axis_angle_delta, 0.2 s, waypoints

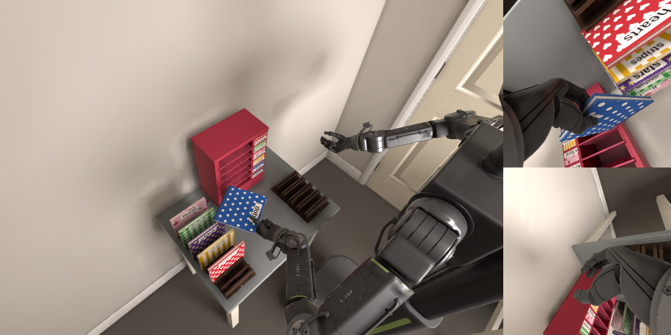R 525 -179 232, 89 42 14, 15 0 -99, 29, tips 13 18 105, 20 61 106, 5 60 105, -8 33 55, -18 32 50. L 450 300 190, 99 8 13, -13 11 98, 6, tips 13 -27 104, 23 -45 104, 7 -47 105, -8 -34 48, -17 -32 45. Base. Camera 147 619 1076, 43 -42 -80, -67 -75 4

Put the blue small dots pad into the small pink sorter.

right position: 0.0 0.0 0.0; thumb: 0.0 0.0 -0.1; index: 0.0 0.0 0.0; middle: 0.0 0.0 0.0; little: 0.0 0.0 0.0
left position: 2.1 -4.1 -4.3; rotation: 0.29 -0.02 -0.96 21.4; gripper: 0.0; thumb: 0.4 -3.1 -1.5; index: -0.6 1.2 -0.6; middle: -0.3 1.5 -0.8; ring: 0.0 0.0 0.0; little: 0.0 0.0 0.0
base: 0.0 0.0 0.0
